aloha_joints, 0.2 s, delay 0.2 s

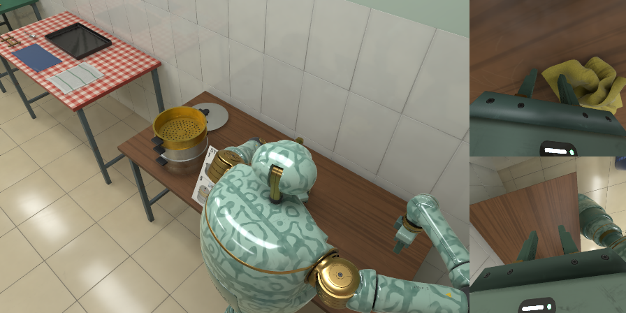R joints 100 54 -96 117 127 -106 -4, 400 -236 383, 0 0 -100, -98 -18 0, 41. L joints 61 31 -107 62 91 -57 35, 458 267 22, 1 2 -100, 37 93 3, 41. Torso joints 459. Base. Camera -405 -419 1462, 41 56 -72, 80 -59 -1
[1.067, 0.533, -1.871, 1.075, 1.595, -1.002, 0.609, 0.38, 1.743, 0.950, -1.683, 2.047, 2.214, -1.848, -0.074, 0.37, 0.459, 0.000, 0.000, 0.000]

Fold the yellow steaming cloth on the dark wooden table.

[1.035, 0.502, -1.858, 1.003, 1.599, -0.977, 0.562, 0.38, 1.742, 0.946, -1.683, 2.042, 2.214, -1.848, -0.076, 0.37, 0.459, 0.000, 0.000, 0.000]
